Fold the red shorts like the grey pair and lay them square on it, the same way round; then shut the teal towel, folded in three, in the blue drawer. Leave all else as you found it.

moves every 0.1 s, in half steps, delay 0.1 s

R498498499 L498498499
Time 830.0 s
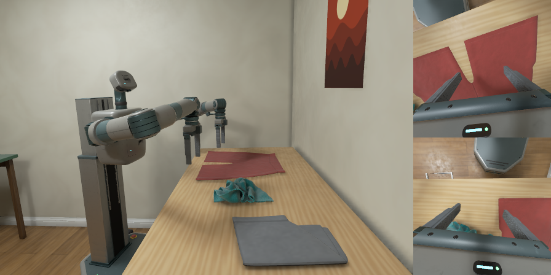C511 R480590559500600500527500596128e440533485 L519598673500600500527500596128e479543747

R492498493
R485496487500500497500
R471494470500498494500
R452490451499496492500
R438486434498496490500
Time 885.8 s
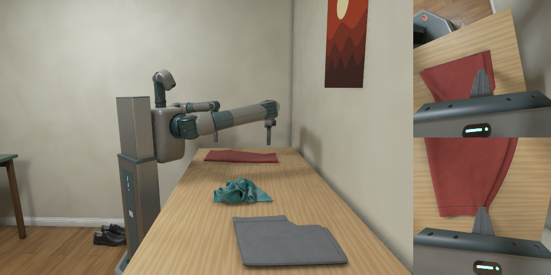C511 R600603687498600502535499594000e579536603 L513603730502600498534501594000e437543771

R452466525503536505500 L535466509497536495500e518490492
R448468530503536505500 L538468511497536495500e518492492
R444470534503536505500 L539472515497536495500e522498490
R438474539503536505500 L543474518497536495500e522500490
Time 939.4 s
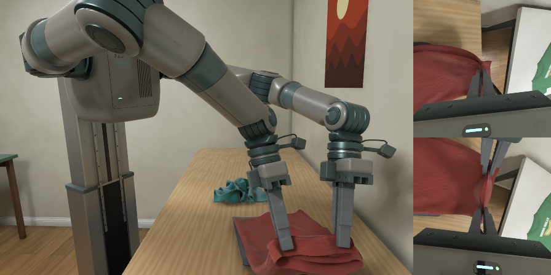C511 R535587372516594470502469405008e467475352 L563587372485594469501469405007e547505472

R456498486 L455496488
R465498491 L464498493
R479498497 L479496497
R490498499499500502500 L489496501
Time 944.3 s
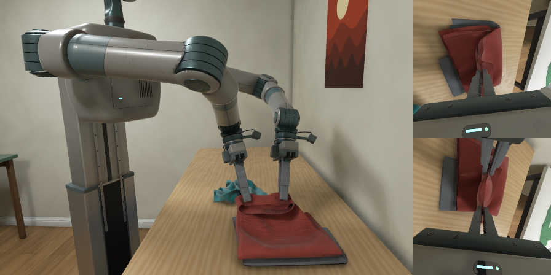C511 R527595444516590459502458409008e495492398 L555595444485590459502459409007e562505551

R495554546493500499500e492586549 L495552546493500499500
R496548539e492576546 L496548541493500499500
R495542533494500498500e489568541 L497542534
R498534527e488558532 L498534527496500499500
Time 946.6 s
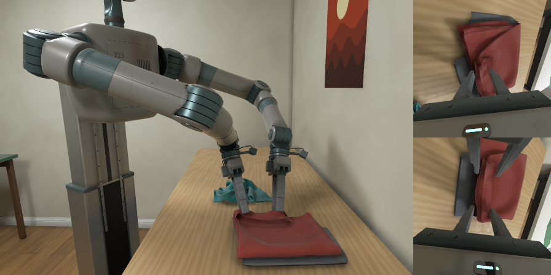C511 R526609455516588455501454411050e492516412 L554609456485588455502454411047e557511562

R497500500518498500540 L496502502518500500540
R497500503521500500522 L497500503521500500533
R497498503523500501500 L499498504521500500500
R497496503523500501500 L499496502521500500500
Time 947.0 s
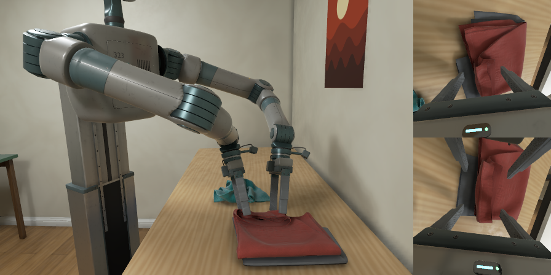C511 R526610456516592465502464407110e491516405 L555610456485592464502464407110e559511557

R496494499521500500500 L498494499523500501500
R497490497521500500500 L498490496523500501500
R495488493521500500500 L498488493523500501500
R498486490523500501500 L497486492521500500500
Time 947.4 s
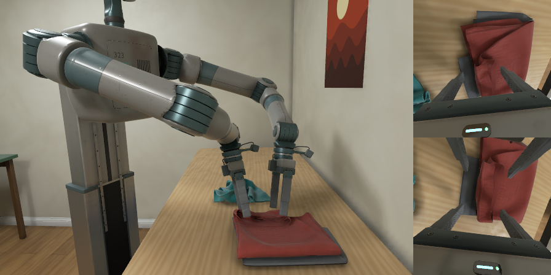C511 R526609456516596477502476403110e488516397 L555609456484596477502477403110e561509550

R498486490523500501500 L498484490521500500500
R498484490521500500500 L496484489520500498500
R499486492516500500500 L497484492517500499500
R498488493511500499500 L497488495511500499500
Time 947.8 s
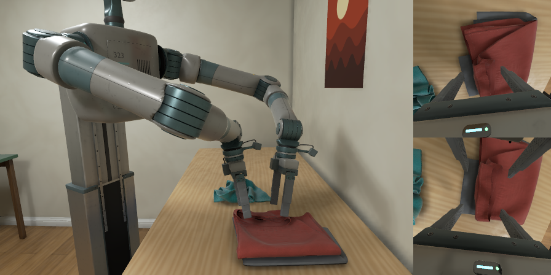C511 R526607454516598490502489401110e484516387 L555607454484598488502488401110e563507541

hold
hold
hold
hold
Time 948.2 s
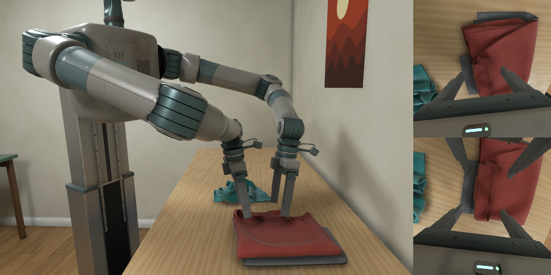C511 R526606454516599493502493400110e483515384 L555606454484598492502492400110e563506538

hold
R497500495500500500480 L497498495503502500480
R497500492503500500500 L497500492506502500500
R496504486508500499500 L496502486508500499500
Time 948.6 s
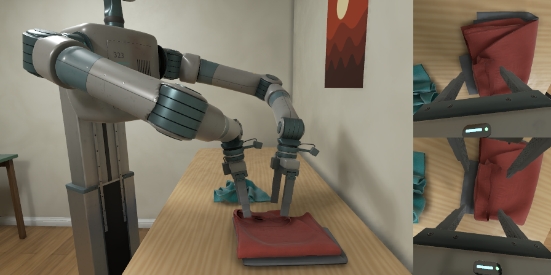C511 R526606453516599493502493400090e483515384 L555606454484598493502493400091e563506538

R497506482513500500500 L499506483513500500500
R498514480518500500500 L497510482518500500500
R497518485520500501500 L497518485521502500500
R497530492521500500500 L497530492521502500500
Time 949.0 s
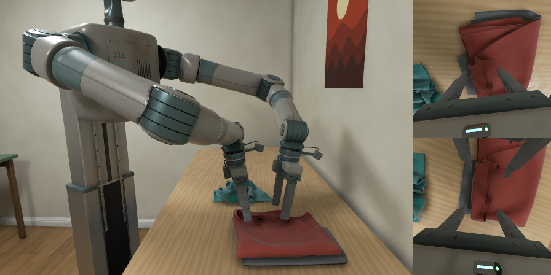C511 R526608450515599501502501400090e479517378 L555607451484599501502501400090e564507530

R497538500520500498500 L497538500520500498500e491516437
R498536506517500499500 L496534507516500500500
R497524510511500499500 L498522511511500499500
R497510519 L499510520507500501500
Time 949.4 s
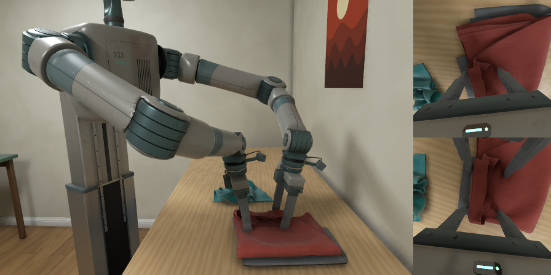C511 R526614450515598512502512401090e473522374 L555613451484598512501512401090e562509520

R497504529503500500500 L497504529
R497502540 L497500540
R497500550 L495500549
R497500556 L498500554
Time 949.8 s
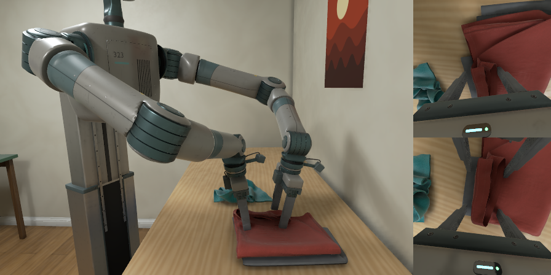C511 R526615455515598514502513401090e474524376 L555615456484598514501514401090e562510521

R496500557e521508539 L497500556
R497500553 L497500553501500498500
R495500549 L497498550
R496500544 L495498546
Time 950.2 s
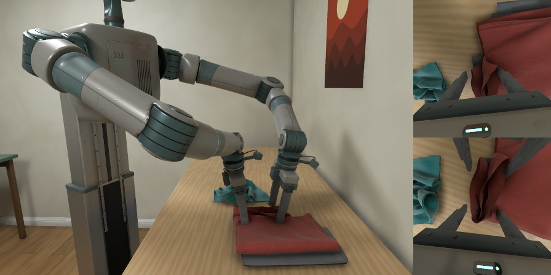C511 R526615464515598513502513401090e477526383 L555615465484598513501514401090e563509530

R496500544 L498500546
R496500544 L496500544
R498500546 L496500544e500492531
R496502544 L496500541
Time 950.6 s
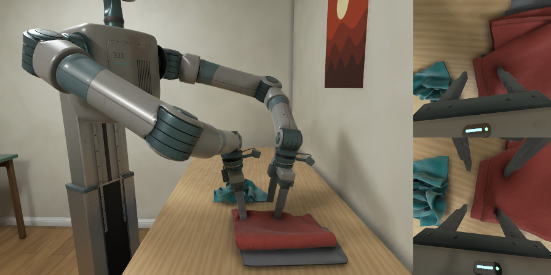C511 R526615472515598513502513401090e479527388 L554615473484598514501514401090e563508537

R496502541 L497500540
R497502534 L497500534
R498500527 L497500529
R497498519 L497500519
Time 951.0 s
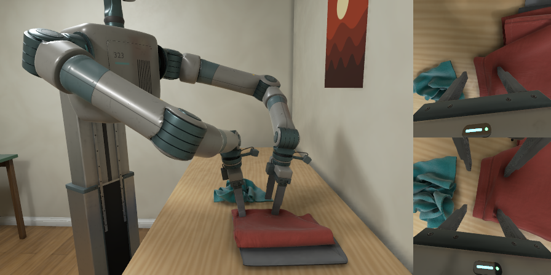C511 R526616479515598513502513401090e481529394 L554615479484598514501514401090e563507543

R498498511 L497500513
R498498506
L497498503
hold
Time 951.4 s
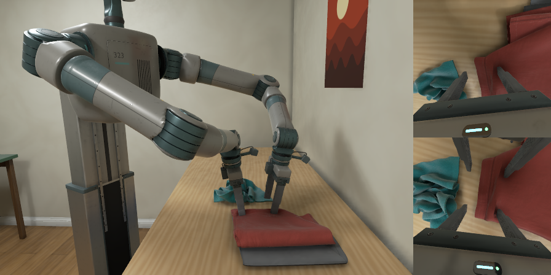C511 R526616481515598514502513401090e482529397 L554616481484598514501514401090e562507545

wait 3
R497500500 L497500500
hold
L497502500
R499500502
L497502500
L496502502
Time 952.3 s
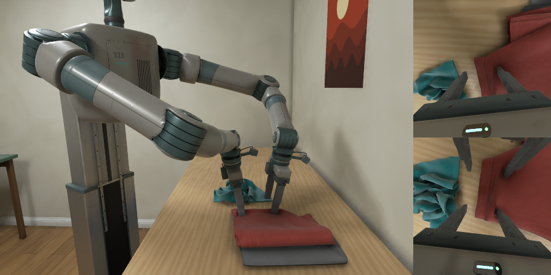C511 R526616481515598514502513401090e482529397 L554616481484598514501514401090e562507545

R498500499 L497502500
R498500496 L497500497
R499500492 L498500493
R499500486 L498500487
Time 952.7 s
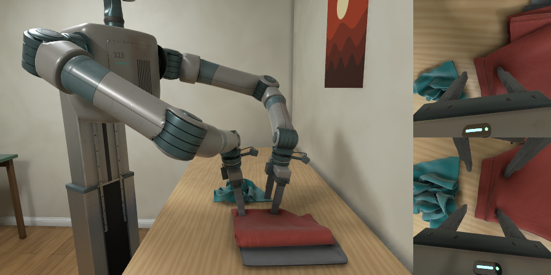C511 R526616481515598513502513401090e482529397 L554616481484598514501514401090e562507545

R500500482 L497500482
R498500477 L497502479
R500502476 L497502476
R498502475 L498502475
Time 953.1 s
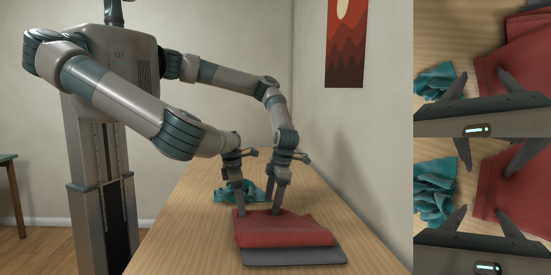C511 R526616479515598514502513401089e481529395 L554616479484598514501514401089e562507543

R500502476 L498502475
R499502473 L498502475
R501504474 L498502475
R501504474 L498502475
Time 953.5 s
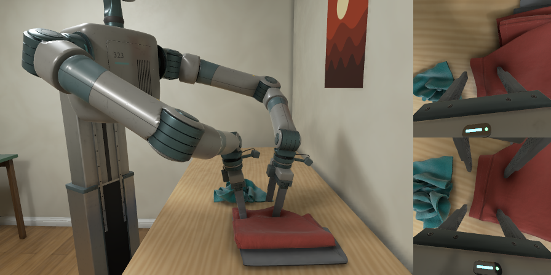C511 R526616475515598514502513401089e480529392 L555616475484598514501514401089e563508540

R500504479 L498502477
R497502482 L499502483
L498502487
hold
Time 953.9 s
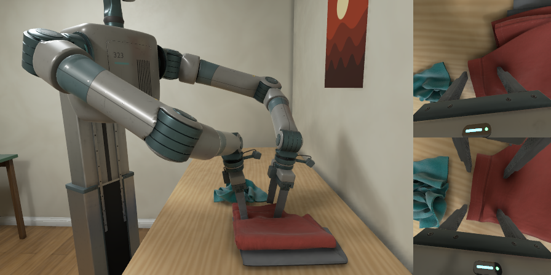C511 R527616472515598513502513401089e479528389 L555616472484598514501514401089e563509537

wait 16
R497502497
R498502496 L497500495
R498502493 L498500493
R498502490 L498500490
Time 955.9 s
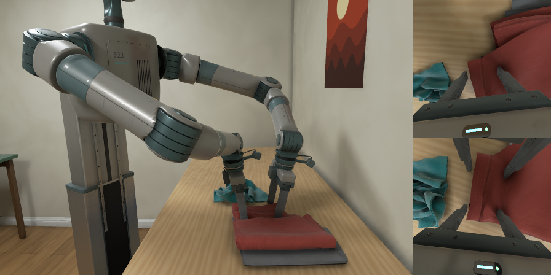C511 R527616471515598513502513401089e479528389 L555616472484598514501514401089e563509536

R499502486 L499500486
R502502483 L500502482
R501502480 L503502479
R501502480 L503502479
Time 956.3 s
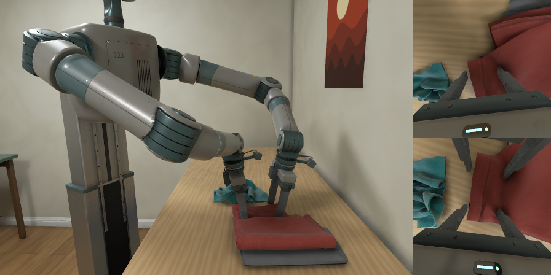C511 R527616469515598514502513401089e478528388 L555616470484598514501514401089e563509535

R501504480 L503502479
R501504480 L501502480
R503502479 L501502480
R501502480 L500502482
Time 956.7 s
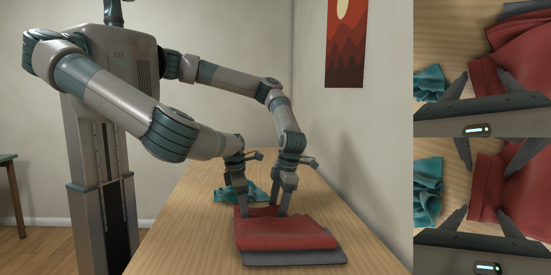C511 R528616467515598514502513401089e478527386 L556616467484598514501514401089e563510532

R502504483 L500502484
hold
L498502493
hold
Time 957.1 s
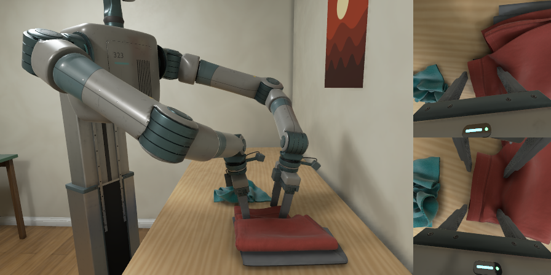C511 R528617464515598514502513401089e477527384 L556616465484598514501514401089e563510530

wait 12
R498494496500500500500 L497492497500500500500
R497482497 L497480497497500500500
R497462497497500500500 L497458497494500500500
R497444500493500499500 L495438496490498499500
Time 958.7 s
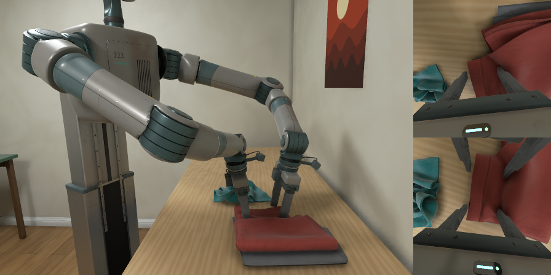C511 R528616464515598513502513401090e477527384 L556616464484598513501514401090e563510530

R497434500493500499500 L500430494490498499500
R497436495490500499500 L502434491490500499500
R500440482492500501500 L511440481493500499500
R506446468492500501500 L521444466493500499500
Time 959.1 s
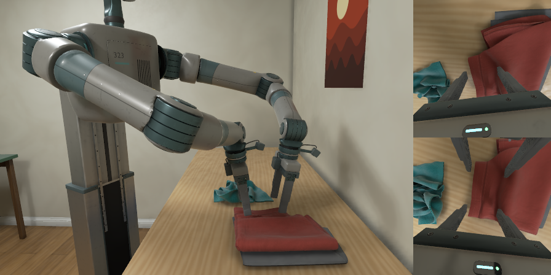C511 R528606463516598509502509400090e480521383 L557605464484598508502508400090e564504536

R509448452493500499500 L535448453494500500500e507476474
R513452442493500499500 L543454444494500500500e506480463
R513458432493500499500 L550458432494500500500e505482449
R514464428494500500500 L551466431493500499500e503490442
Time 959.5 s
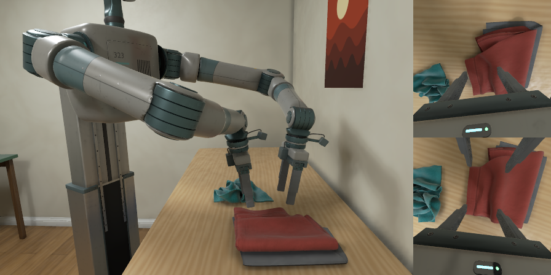C511 R530597456516599504502504400090e481514379 L562597457484599504502504400090e565500534

R513472435494500500500 L548476438
R510480451 L535486453496500499500
R505490473497500500500 L518492473
hold
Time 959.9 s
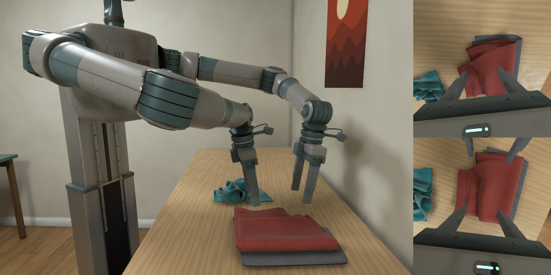C511 R533592446516599501502501400090e479508373 L571592446484599501502501400090e565498525

hold
hold
R496502486500500500460 L496502486498500499460
R493508471500500500460 L495508469498500499460
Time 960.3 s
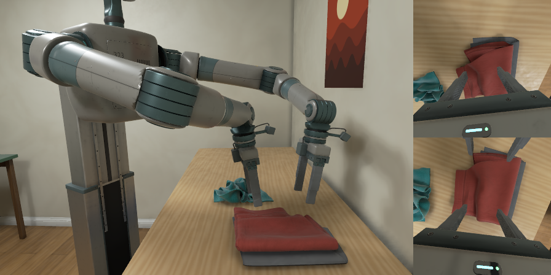C511 R533592444515599501502500400090e479508373 L572592445484599500502500400090e565498524

R490518450499500502460 L492518448500500497460
R487530436500500503460e473506467 L490528431501500496460
R485540432499500504460 L489538427501500496465
R487546436499500504485 L490544431500500494500
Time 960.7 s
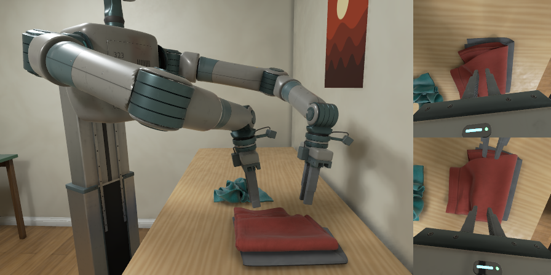C511 R532595437515599500502500400015e476508369 L571595438485599500502500400010e564501517

R487550447 L494550442
R488556458 L496556452
R490564465 L497562461
R492568472 L498568469e472542444
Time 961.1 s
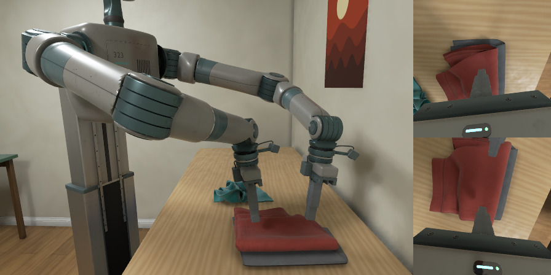C511 R530603428513599500502500400000e471511364 L570603427487599500502500400000e561507505

R494560482 L498560477
R496546489 L499548486
R497526495 L498526493
hold
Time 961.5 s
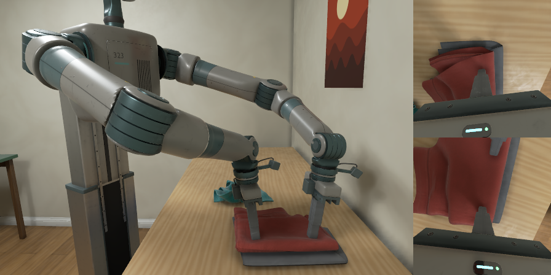C511 R530614424512599500502500400000e468517364 L570614422487599500502500400000e557513498

hold
hold
hold
R499500502 L497500500
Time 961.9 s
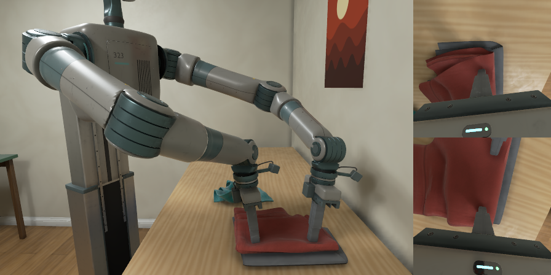C511 R530616423513599500502500400000e468518364 L570616422488599500502500400000e556514497

L497502500
R499502502
R497502500 L497502500
R497502500 L497502500
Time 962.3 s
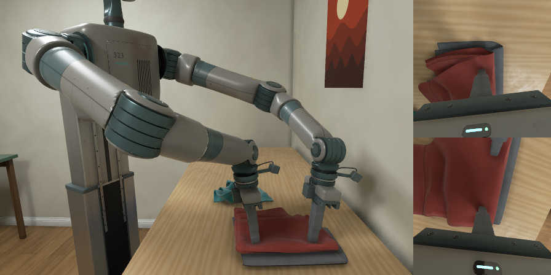C511 R530616423513599500502500400000e468519364 L570616422488599500502500400000e556514497

R497502500 L497504500
hold
R499502502 L496502502
hold
